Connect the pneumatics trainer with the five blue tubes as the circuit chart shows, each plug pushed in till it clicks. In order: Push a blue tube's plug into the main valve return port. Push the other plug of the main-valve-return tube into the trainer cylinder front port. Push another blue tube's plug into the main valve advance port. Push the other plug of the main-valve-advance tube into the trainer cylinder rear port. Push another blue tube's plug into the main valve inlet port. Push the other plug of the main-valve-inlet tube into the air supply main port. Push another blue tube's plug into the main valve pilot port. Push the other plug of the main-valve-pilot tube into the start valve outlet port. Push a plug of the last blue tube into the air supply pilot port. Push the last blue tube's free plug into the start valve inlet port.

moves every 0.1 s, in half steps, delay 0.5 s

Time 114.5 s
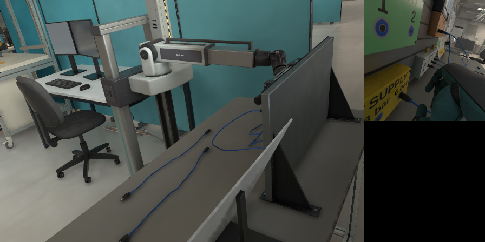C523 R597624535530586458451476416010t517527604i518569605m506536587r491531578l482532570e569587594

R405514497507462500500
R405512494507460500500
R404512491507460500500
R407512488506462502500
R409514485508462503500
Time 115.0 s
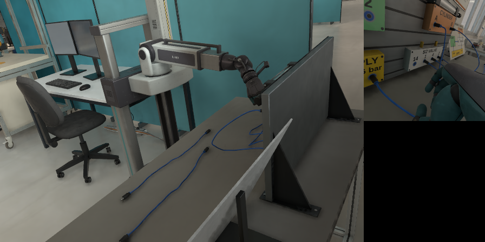C523 R573627537543587476482482403010t517527604i518569605m506536587r491531578l482532570e532588593

R409516485508460503500
R409514485508460503500
R409514485506460502500
R409516485508460503500
R409516485508460503500
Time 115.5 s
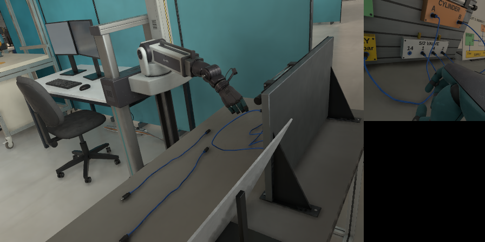C523 R548630537547588497517488402010t517527604i518569605m506536587r491531578l482532570e502588584

R412516484508460503500
R412516484506460505500
R411518486508460506500
R431514489506468505500
R468508493
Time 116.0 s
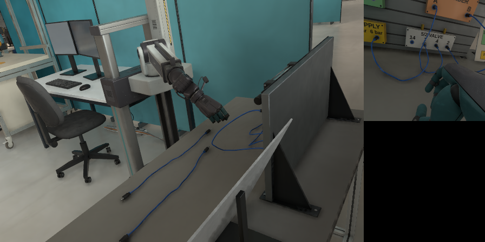C523 R524634534542589518550494414010t517527604i518569605m506536587r491531578l482532570e478590569

R492502497503494502500
hold
hold
R520518510500498500500
R536534519500496500500
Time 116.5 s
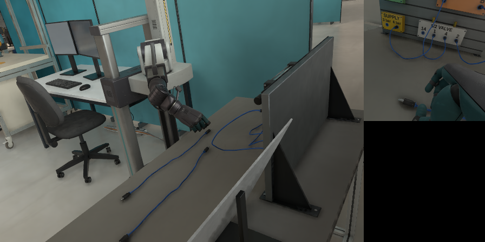C523 R503637532532588534574499433010t517527604i518569605m506536587r491531578l482532570e462592555

R539540522
R532538517500498500500
R522534511500498500500
R512530507
R505520504
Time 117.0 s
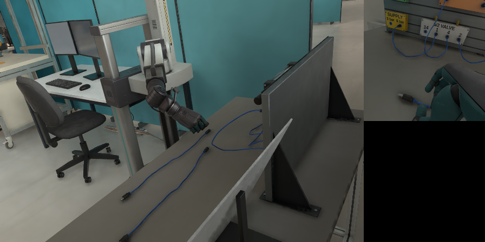C523 R505640533531588535576500434010t517527604i518569605m506536587r491531578l482532570e465595555

hold
Rt500499501i499501501
hold
Rt500501501i499500501
R502508501t500504501i500497501
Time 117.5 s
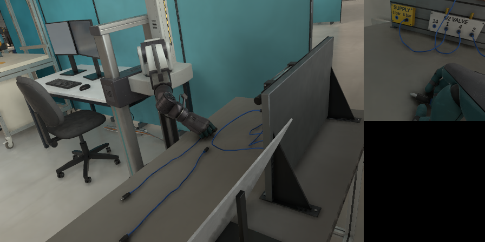C523 R511648536531588536577499436009t517528603i518568604m506536587r491531578l482532570e469601557

hold
Rt500504501i500497501
Ri500496501
Ri500496500
R501506498t499502500i500496500
Rt499502501i500496500
Rt498503501i500496500
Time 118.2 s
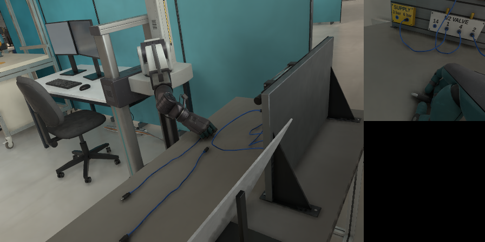C523 R511648537531588536577499436005t518531603i518565604m506536587r491531578l482532570e469601558

Rt499503501i501496500
Rt499500500i500499500r500500499
Rt499503498i501497498m500499497r500499497l501500498
Rt499506497i501494496m500498496r500499496l502499496
R500502500m500498496r500499496
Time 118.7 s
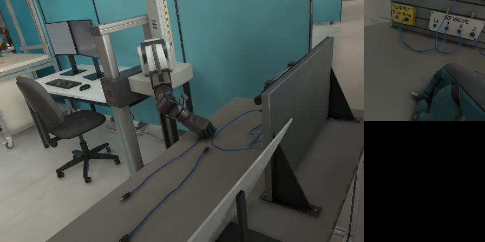C523 R511648537530588536577500436000t519534603i519559604m506536587r491531578l482532570e469601558

R500488500t499507497i501492496m500498496r500499496l502499496
R506470499500504500500m500498496r500499496l501499496
R523446500498516499500t500506497i501493497m500499496r500499496l501499496
R545436504497528498500t500503498i501496498m500499496r500499496l501499496
R572452507495532496500m500499496r500499496l501500497
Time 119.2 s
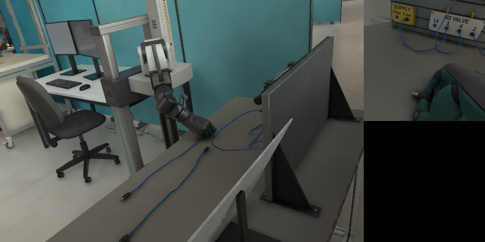C523 R510648537530588536577500436000t519536603i519558603m506535583r492530575l483531567e469601558

R594474508495532496500i501495497m500499496r500499496
R606484512496530495500t500504497i501494496m501499496r500499496l500501498
R608484516495530496500t500505497i501493496m501499496r500499496
R608484523495532496500t500506496i501492496m500500496r500500496l500500498
R607484530494534495500t500507496l500500499
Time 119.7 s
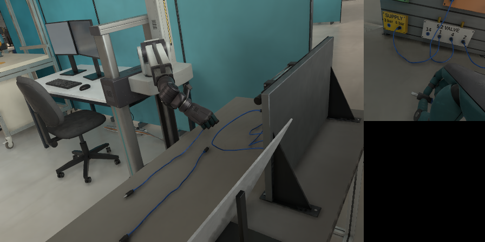C523 R519637537537589529565498424000t519536604i519559604m506533577r492529570l484530561e476591565

R605484533494532495500m500501498
R603482532494532498500r500501498
R605484526494532498500i502492495m500500499r500501498
R606484515494532498500
R602488487494534498500
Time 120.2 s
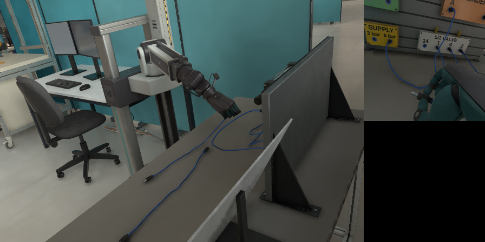C523 R547632541545588513541493409000t518536604i519558604m507532571r492528566l483531557e500589580

R589486461494534498500
R558470456494536498500
R527450460494538498500
R498452453493538500500
R480470440493538502500
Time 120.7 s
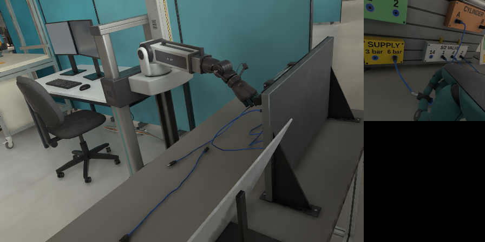C523 R574628545547588495513488402000t518536604i520558604m507532570r492529564l483531557e527587592

R472490427493538502500
R471506421493538502500
R472524424493538502500
R474540428493538502500
R480554433495538504500
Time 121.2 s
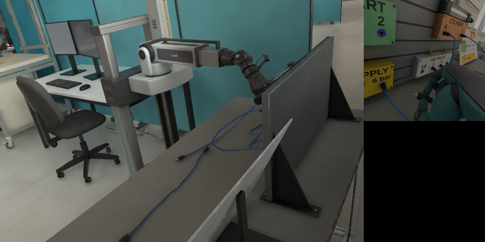C523 R580618532543587475481482404000t518536604i520558604m507532570r492529564l483531557e543580588

R489562437495536504500
R504552441498526503500t502507495i501493496r500500498
R513540450499518502500
R510520467
Rt500505497i500495498l501500500
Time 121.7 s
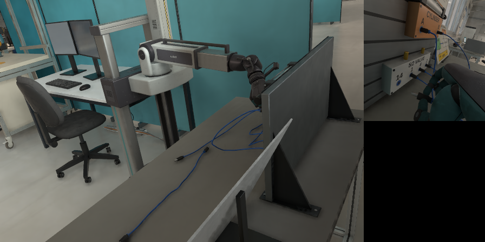C523 R574625513530586458451476416000t518536604i520558604m507532570r492529564l483531557e552588575

Rt499502498i499497499r499500499l501500501
R498502499m500500502r499501500l501500502
Rt500502498m500500503l501500503
Rr500501501
hold
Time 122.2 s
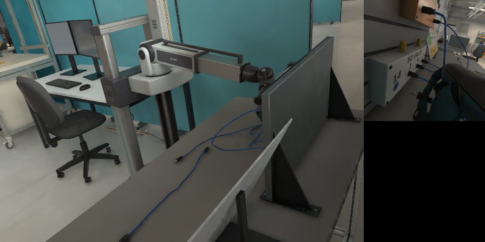C523 R575633502523585453440474424000t520536604i520558604m507532570r492529564l483531557e561596566

R500502500
hold
hold
hold
R512498487504500505500
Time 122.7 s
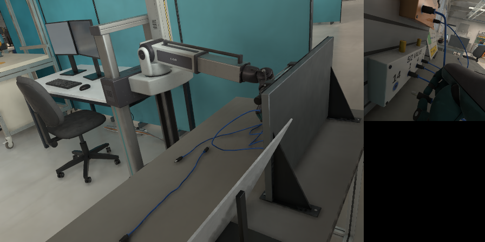C523 R575633502523585453440474424000t520536604i519559605m507532573r492530566l483531558e560596566

R526498475507500508500
R533500472
R530500477
R520498483500500500500
R513498490
R506500495
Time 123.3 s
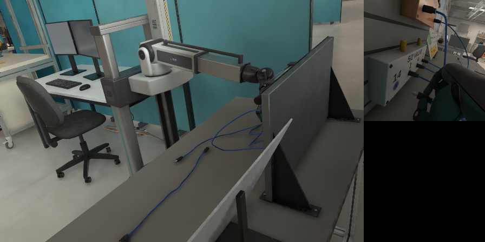C523 R577633501521586454441474424000t520536604i519559605m507532573r492530566l483531559e564595563

hold
Ri501494497
Rt500503498i502494496m500500499r499500498
Rt500506497i502491495
Rt501513493i503485490m500501501r499500499
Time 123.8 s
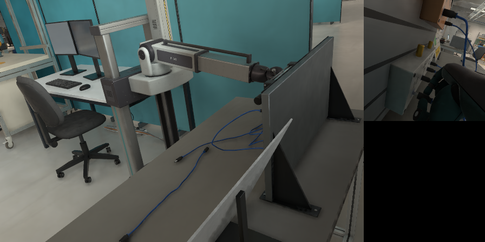C523 R583633496519587456441474424000t519536603i519559605m507532573r492530566l483531559e569595559

R502500497t502520486i504479483
R504500495t503523484i505479482m500500499r500500498l501500500
R505500494t503525482i505479483r500500497l500500499
R508500493m500500497
R508500493t504525481m500500498
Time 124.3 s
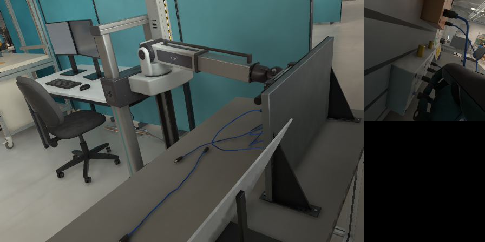C523 R583633496520587455441474424000t519536603i520558604m507532572r492530566l483531559e569595559

R508502493t504525480i505480484
R509502492
R510502490
R513502490
R514502488
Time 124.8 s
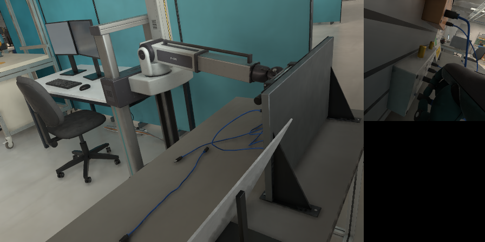C523 R583633496520587455441474424000t518536605i519556603m507533571r492529565l482531557e570595558

R514502488
R512502491
Rt504524481i505479482r500499498
hold
hold
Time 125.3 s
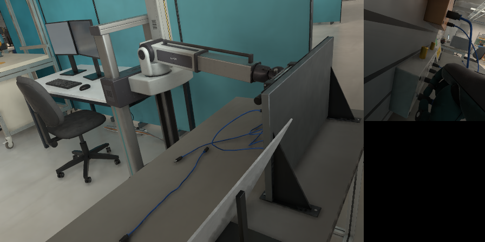C523 R584633495520587455441474424000t517537605i519556603m507533570r492529564l482531557e571595557

R502504497
R496504502
hold
hold
hold
R500500500t502514491i502488492l501500500
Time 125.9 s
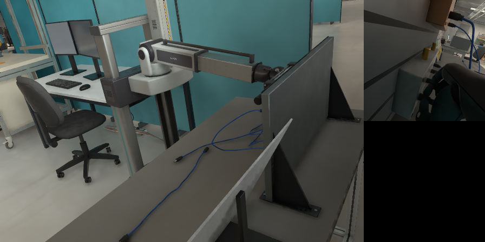C523 R585633494520587455441474424000t516537605i519556603m507533570r492529564l482530557e571595557

Rt500500499i500500499r500500501l501500500
Rt500499500i500501500r500500501l500500501
R500500500r500500499l500500501
Rt500499500i499500500r500500499
Rt500499499
Rt499495499i499504500m500500501r500500501
Rt499491500i499509501m500502505r499501506l501499505
R498490506500502500500t500491501i498512502m500501510l500501509
